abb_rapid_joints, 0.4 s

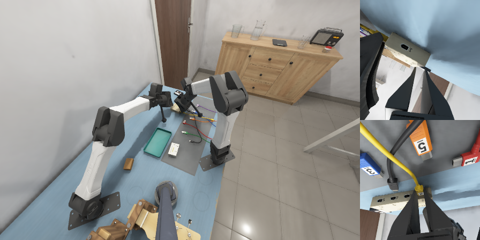R joints 3 11 118 25 73 -32, 431 -254 20, 41 32 -86, -62 78 -1, 14. L joints 45 56 59 10 80 15, 502 -194 36, 46 -69 -55, 67 68 -30, 17. Camera -90 -28 637, 58 -23 -78, -37 -93 0
T_ROB_R: MoveAbsJ [2.6,11.0,117.9,24.8,72.6,-31.9], vmax, fine, tool0;
T_ROB_R: g_MoveTo 13.9;
T_ROB_L: MoveAbsJ [44.8,55.7,58.6,9.8,80.5,14.7], vmax, fine, tool0;
T_ROB_L: g_MoveTo 17.1;

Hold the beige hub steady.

T_ROB_R: g_MoveTo 3.9;
T_ROB_L: MoveAbsJ [45.1,55.7,58.7,11.0,79.4,14.7], vmax, fine, tool0;
T_ROB_L: g_MoveTo 17.6;
